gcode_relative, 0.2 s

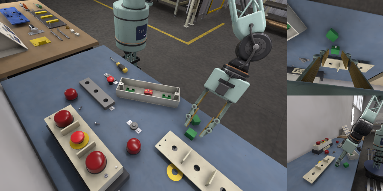R 938 -480 62, 2 -47 -88, 100 3 0, 58. Base. Camera 968 -883 569, -43 52 -74, 71 70 8

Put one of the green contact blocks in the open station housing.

G91 G1 X0.0 Y1.0 Z-6.4
